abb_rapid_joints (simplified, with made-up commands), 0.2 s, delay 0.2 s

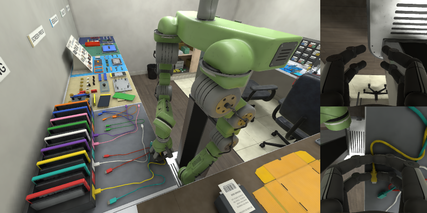R joints -68 -40 80 67 52 -139 115, 203 105 821, 0 -2 -100, 100 10 0, 0, tips 19 -7 132, 18 5 131, -18 12 130, -18 -12 129. L joints 0 -52 36 52 164 60 -106, 18 198 462, -27 0 -96, 0 -100 0, 30, tips 18 23 147, 18 -23 147, -18 -23 147, -18 23 147. Torso joints 663. Base. Camera 379 489 1495, -29 -72 -63, -94 34 4
T_ROB_R: MoveAbsJ [-68.2,-40.1,80.5,67.1,52.5,-138.7,115.4], v10, fine, tool0;
T_ROB_R: g_MoveTo 0.0;
T_ROB_R: Set_thumb [18.6,-6.9,131.5];
T_ROB_R: Set_index [18.4,5.1,131.2];
T_ROB_R: Set_middle [-18.4,12.5,129.8];
T_ROB_R: Set_ring [-18.4,-11.9,129.1];
T_ROB_L: MoveAbsJ [0.1,-52.0,35.9,51.7,164.0,59.7,-105.9], v10, fine, tool0;
T_ROB_L: g_MoveTo 30.1;
T_ROB_L: Set_thumb [18.4,23.2,146.7];
T_ROB_L: Set_index [18.4,-22.8,146.8];
T_ROB_L: Set_middle [-18.4,-22.8,146.8];
T_ROB_L: Set_ring [-18.4,23.0,146.6];
Set_torso [662.7];
Set_base [0.0,0.0,0.0];

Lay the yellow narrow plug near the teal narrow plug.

T_ROB_R: g_MoveTo 21.3;
T_ROB_R: Set_thumb [18.6,-20.5,131.2];
T_ROB_R: Set_index [18.4,20.1,130.9];
T_ROB_R: Set_middle [-18.4,20.4,130.9];
T_ROB_R: Set_ring [-18.4,-19.9,131.2];
T_ROB_L: g_MoveTo 30.3;
T_ROB_L: Set_thumb [18.4,23.3,146.0];
T_ROB_L: Set_index [18.4,-23.1,146.9];
T_ROB_L: Set_middle [-18.4,-23.1,146.9];
T_ROB_L: Set_ring [-18.4,22.9,147.1];
Set_base [-0.1,0.0,0.0];
